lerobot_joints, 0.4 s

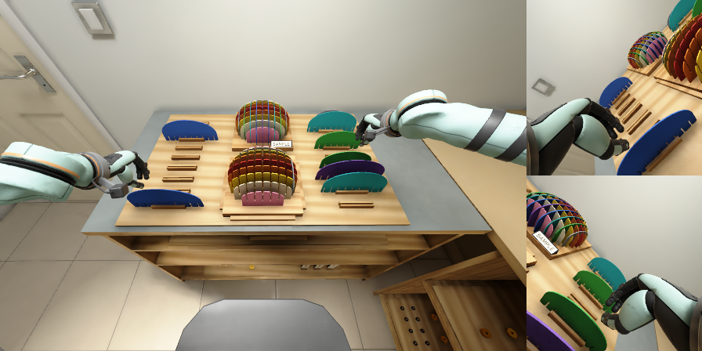R joints 73 78 -68 108 72 -64 77, 572 -290 992, 12 1 -99, 99 1 12, 10, tips 12 28 104, 18 51 105, 3 51 105. L joints 104 102 -108 143 60 -61 99, 418 293 1003, 12 0 -99, -99 0 -12, 9, tips 13 -24 105, 19 -46 104, 4 -45 101. Torso joints 251. Base. Head 0 45. Camera 135 0 1371, 62 0 -78, 0 -100 0
{"right_j1.pos": 72.7, "right_j2.pos": 78.3, "right_j3.pos": -67.6, "right_j4.pos": 107.9, "right_j5.pos": 71.6, "right_j6.pos": -63.5, "right_j7.pos": 77.3, "right_grip.pos": 13, "right_thumb_x.pos": 12.2, "right_thumb_y.pos": 28.1, "right_thumb_z.pos": 103.7, "right_index_x.pos": 18.3, "right_index_y.pos": 51.1, "right_index_z.pos": 105.1, "right_middle_x.pos": 3.2, "right_middle_y.pos": 50.9, "right_middle_z.pos": 104.7, "left_j1.pos": 104.1, "left_j2.pos": 102.2, "left_j3.pos": -108.1, "left_j4.pos": 142.7, "left_j5.pos": 59.9, "left_j6.pos": -61.3, "left_j7.pos": 99.4, "left_grip.pos": 11, "left_thumb_x.pos": 12.9, "left_thumb_y.pos": -24.4, "left_thumb_z.pos": 104.5, "left_index_x.pos": 19.2, "left_index_y.pos": -46.3, "left_index_z.pos": 103.9, "left_middle_x.pos": 4.1, "left_middle_y.pos": -45.4, "left_middle_z.pos": 101.4, "t1.pos": 250.6, "forward.pos": 0.0, "left.pos": 0.0, "turn_left.pos": 0.0, "pan.pos": 0.0, "tilt.pos": 44.5}

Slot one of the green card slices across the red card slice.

{"right_j1.pos": 72.2, "right_j2.pos": 77.8, "right_j3.pos": -67.8, "right_j4.pos": 107.7, "right_j5.pos": 70.6, "right_j6.pos": -63.4, "right_j7.pos": 77.6, "right_grip.pos": 19, "right_thumb_x.pos": 12.2, "right_thumb_y.pos": 25.1, "right_thumb_z.pos": 104.7, "right_index_x.pos": 17.3, "right_index_y.pos": 53.1, "right_index_z.pos": 105.1, "right_middle_x.pos": 3.2, "right_middle_y.pos": 53.9, "right_middle_z.pos": 105.7, "left_j1.pos": 104.1, "left_j2.pos": 102.2, "left_j3.pos": -108.1, "left_j4.pos": 142.7, "left_j5.pos": 59.9, "left_j6.pos": -61.3, "left_j7.pos": 99.4, "left_grip.pos": 10, "left_thumb_x.pos": 12.8, "left_thumb_y.pos": -24.5, "left_thumb_z.pos": 104.5, "left_index_x.pos": 19.0, "left_index_y.pos": -45.8, "left_index_z.pos": 103.5, "left_middle_x.pos": 4.1, "left_middle_y.pos": -45.6, "left_middle_z.pos": 100.6, "t1.pos": 250.6, "forward.pos": 0.1, "left.pos": 0.0, "turn_left.pos": 0.0, "pan.pos": 0.0, "tilt.pos": 44.4}
